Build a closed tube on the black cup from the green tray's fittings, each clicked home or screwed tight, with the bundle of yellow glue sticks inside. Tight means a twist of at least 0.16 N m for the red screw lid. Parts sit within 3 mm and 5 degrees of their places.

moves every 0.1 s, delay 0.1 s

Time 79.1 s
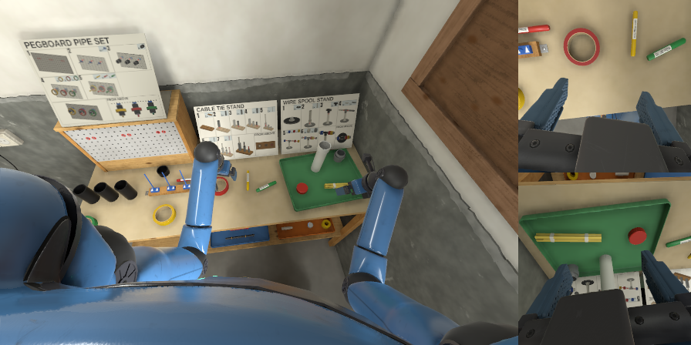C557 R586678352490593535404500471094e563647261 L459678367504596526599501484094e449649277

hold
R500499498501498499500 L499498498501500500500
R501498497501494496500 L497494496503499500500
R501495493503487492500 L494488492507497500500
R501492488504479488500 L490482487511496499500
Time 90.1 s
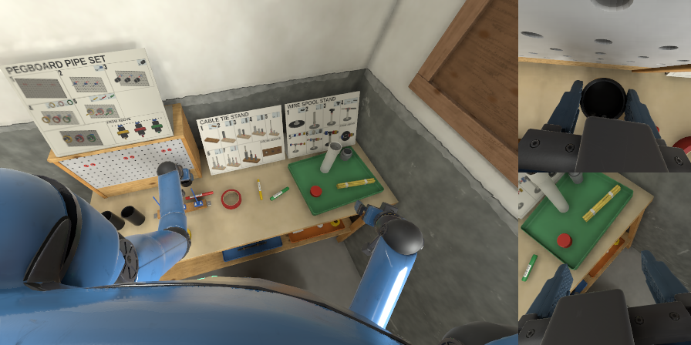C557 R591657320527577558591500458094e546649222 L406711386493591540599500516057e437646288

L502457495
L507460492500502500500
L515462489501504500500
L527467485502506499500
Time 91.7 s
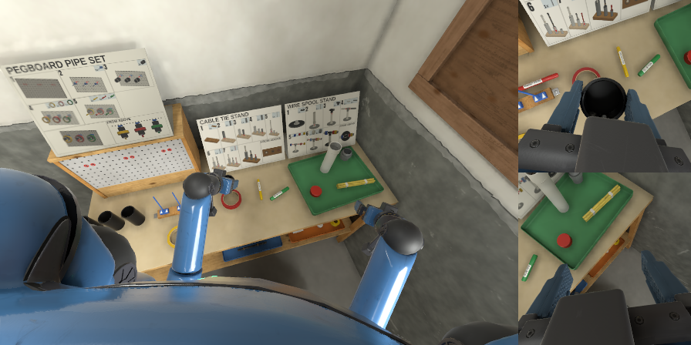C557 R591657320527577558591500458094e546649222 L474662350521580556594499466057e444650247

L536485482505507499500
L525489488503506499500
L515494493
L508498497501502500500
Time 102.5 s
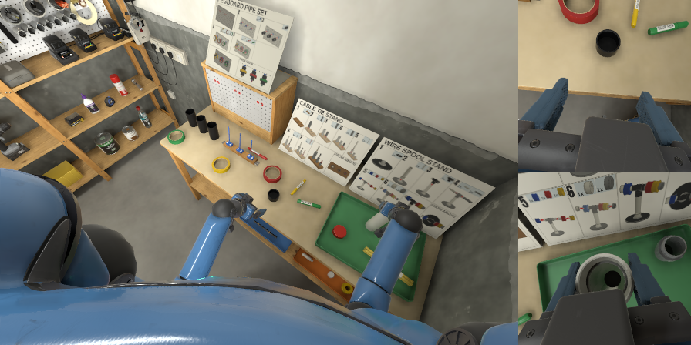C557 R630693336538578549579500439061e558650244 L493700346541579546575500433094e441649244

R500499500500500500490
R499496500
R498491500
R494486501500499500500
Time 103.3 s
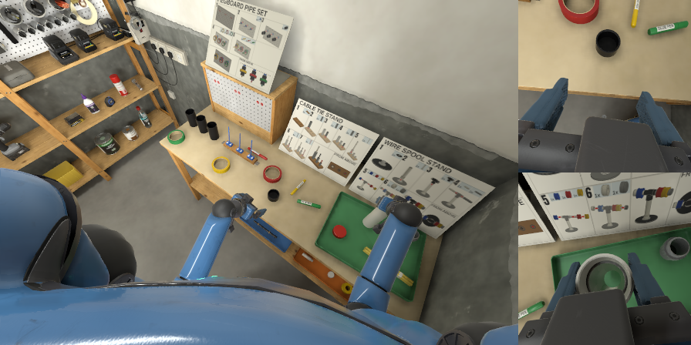C557 R619684339534580550584499446061e557650243 L493700346541579546575500433094e441649244

R444492520498487501500
R441494521498486502500
R441496521498486502500
R440496521499486501500
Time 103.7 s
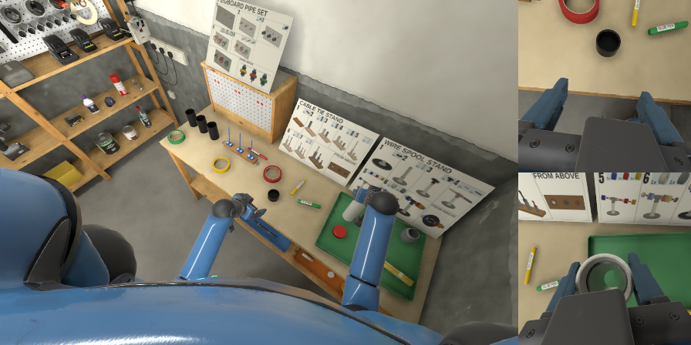C557 R594681348522582553593499464061e555650244 L493700346541579546575500434094e441649244

R440497521500486501500
R440497520500486502500
R440498520500485502500
R440498521501485501500
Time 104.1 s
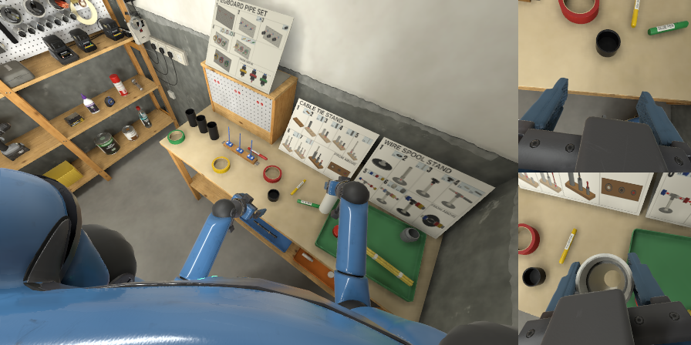C557 R567680357509582556599500485061e554650247 L493700346541579546575500434094e441649244

R440497521501486501500
R440497521501486501500
R440498521502486501500
R440498520503486501500
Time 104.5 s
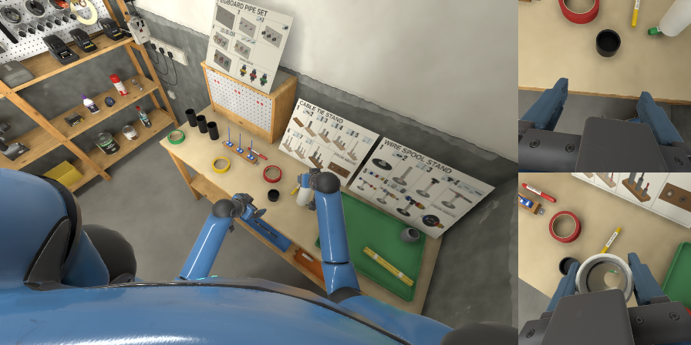C557 R540679367496581558600501506061e550649255 L493700346541579546575500434094e441649244

R442498519503486500500
R450501517503488500500
R460504514503491501500
R473507509502494501500
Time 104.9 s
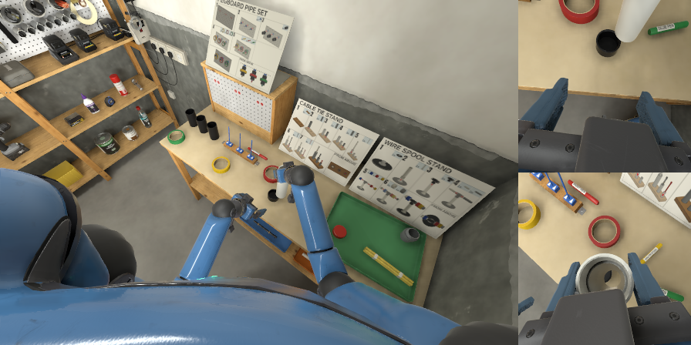C557 R518680374486579560597500523061e546647262 L493700346541579546575500434094e442649244

R485509505501496500500
R494507503
R499505500
hold
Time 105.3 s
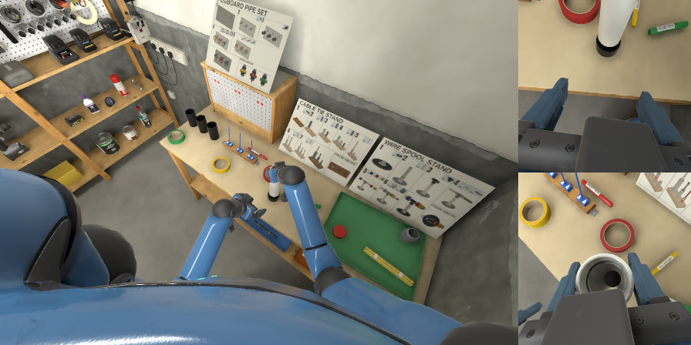C557 R514683375483578560596500527061e545646263 L493700346541579546575500433094e441649244

hold
R500499500
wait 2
R500500499
R500502499
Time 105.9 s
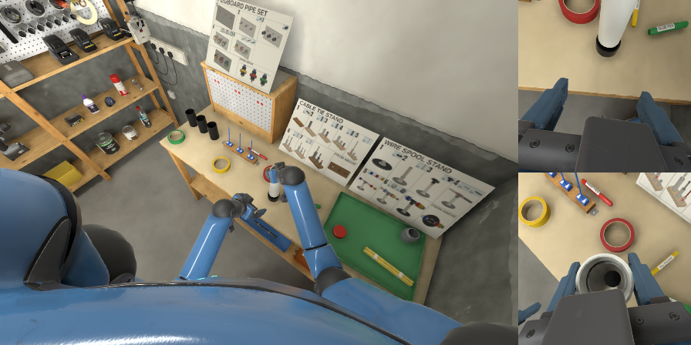C557 R514684375483578560596500527061e545646263 L493700346541579546575500433094e441649244

R499505499
R499507498
R499509498
R500511499
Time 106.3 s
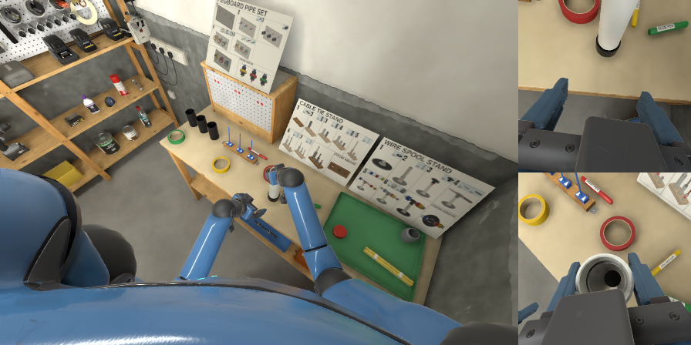C557 R514687375483578560596500527061e545647263 L493700346541579546575500433094e441649244

R500511500
R500511500
R500511500
R500511499
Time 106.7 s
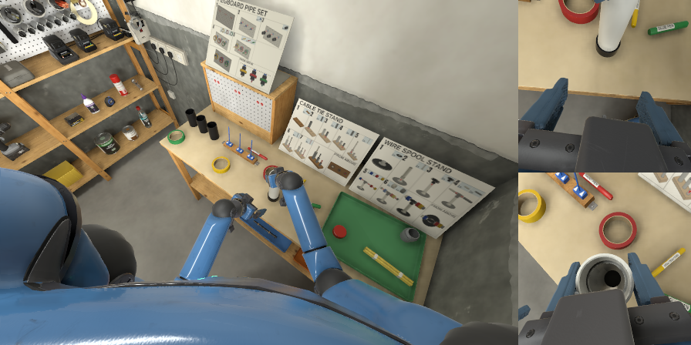C557 R514693375483578560596500527061e545647263 L493700346541579546575500433094e441649244

R500510499
R500515498
R501517498
R501518499
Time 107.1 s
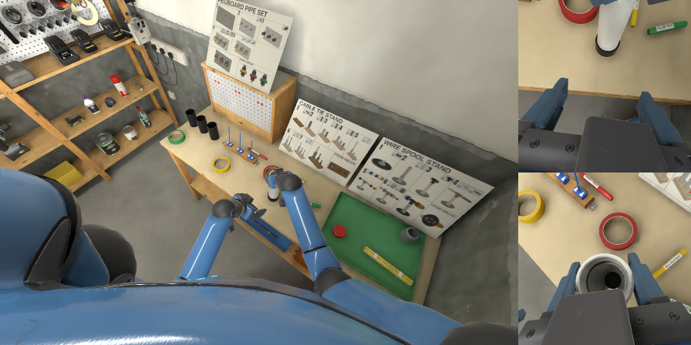C556 R513693377483577562596499527061e545647264 L493700346541579546575500433094e442649245

hold
hold
hold
hold
R501515497
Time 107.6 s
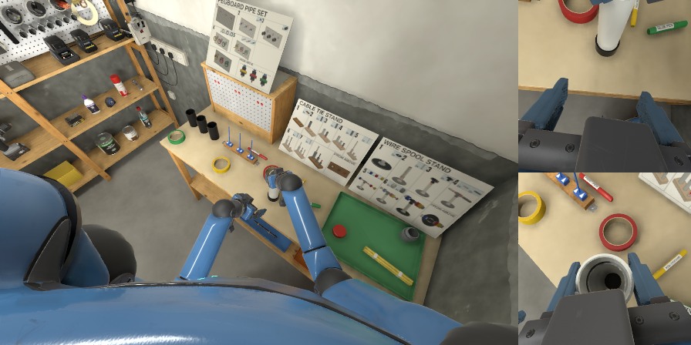C556 R513693377483576562596500527061e545647264 L493700346541579546575500433094e441649245

R501511497
R501505498
R501499499
R500495499
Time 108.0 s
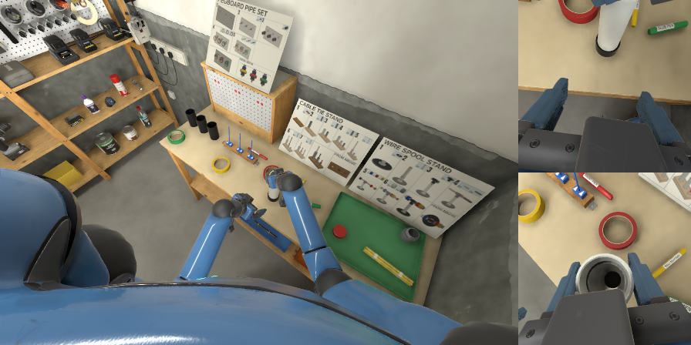C557 R514693375483578560596500527061e545647262 L493700346541579546575500433094e441649243

R500492500
R500493499
R500497499
hold
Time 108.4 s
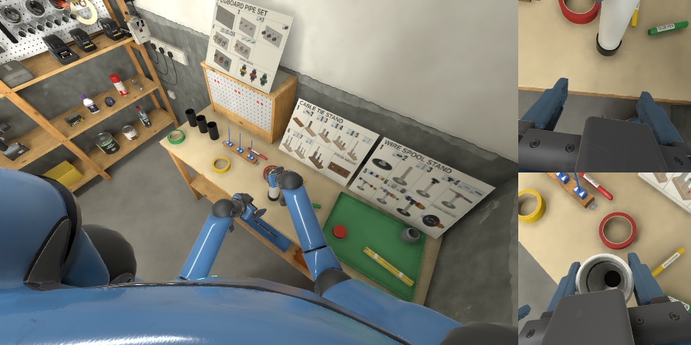C557 R514691375483578560596500527061e545647263 L493700346541579546575500433094e441649244

hold
R500502500
R500503500
R500504499
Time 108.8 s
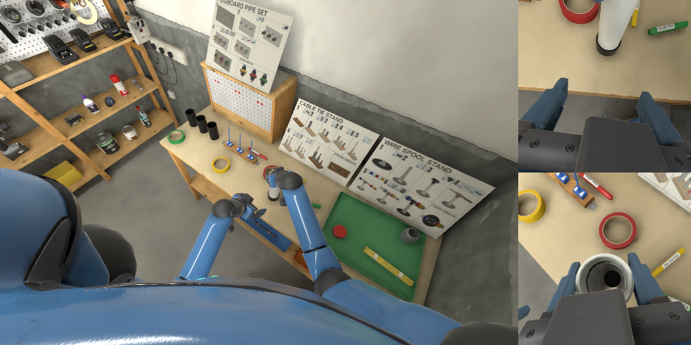C557 R514692375483578560596500527061e545647262 L493700345541579546575500433094e441649243

R500504499500500500514
hold
hold
hold
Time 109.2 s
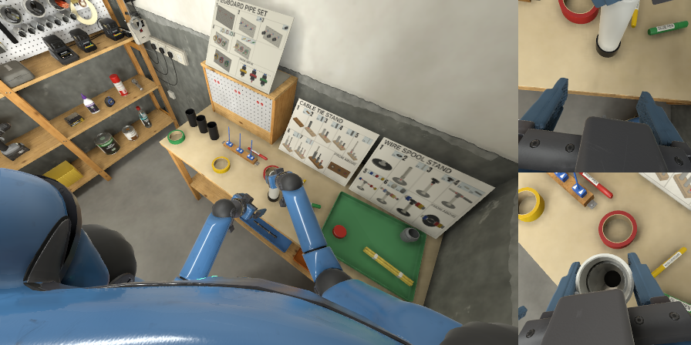C557 R514693375483578560596500527061e545647263 L493700346541579546575500433094e441649244

hold
hold
R500500500500500500505
R500497499
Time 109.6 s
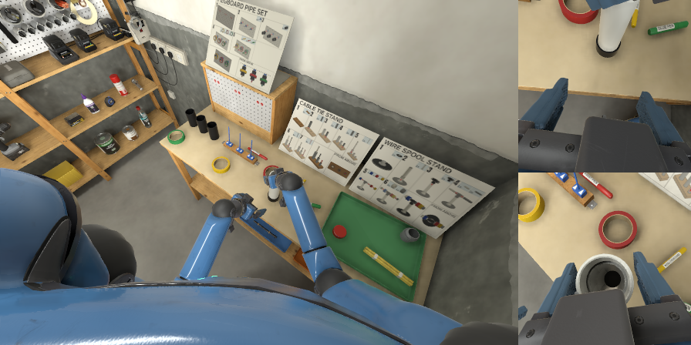C557 R514693375483578560596500527080e545647263 L493700346541579546575500433094e441649244

R501493497
R502487494
R503481492 L501500500500500500481
R506479487499500499500 L503501503501500499500
